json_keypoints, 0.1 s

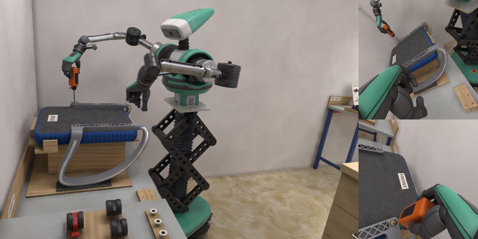R 600 -249 443, -2 -1 -100, 71 71 -2, 36, tips 14 17 124, 21 68 126, 5 69 125, -12 64 122, -27 63 110. L 364 447 437, 1 -1 -100, -16 99 -1, 13, tips 17 -27 106, 17 -66 107, 6 -43 74, -10 -41 65, -21 -39 59. Base. Camera 622 1466 739, -37 -88 -30, -93 36 10
{"right": {"points": [602.2, -248.0, 563.2, 580.4, -269.2, 443.8, 619.9, -229.7, 442.7], "thumb": [14.1, 17.4, 124.3], "index": [21.1, 67.9, 125.6], "middle": [4.7, 68.7, 125.3], "ring": [-12.3, 64.0, 121.6], "little": [-27.1, 63.2, 109.6]}, "left": {"points": [362.8, 447.5, 556.5, 361.1, 463.1, 436.5, 366.4, 430.8, 436.7], "thumb": [17.2, -27.0, 106.1], "index": [17.3, -66.3, 107.5], "middle": [5.9, -43.1, 73.8], "ring": [-9.8, -40.7, 65.5], "little": [-21.1, -39.2, 59.3]}, "base": [0.0, 0.0, 0.000]}

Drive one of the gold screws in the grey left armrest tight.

{"right": {"points": [602.9, -249.3, 553.6, 585.2, -265.4, 434.3, 614.1, -236.5, 433.1], "thumb": [16.3, 51.4, 114.4], "index": [20.7, 47.8, 118.7], "middle": [4.4, 57.3, 121.3], "ring": [-11.7, 61.4, 121.0], "little": [-27.2, 63.5, 109.6]}, "left": {"points": [364.6, 446.6, 556.4, 362.7, 462.3, 436.3, 368.0, 429.9, 436.5], "thumb": [17.1, -27.1, 106.1], "index": [17.3, -66.2, 107.4], "middle": [5.8, -43.2, 74.0], "little": [-21.4, -39.3, 58.8]}}
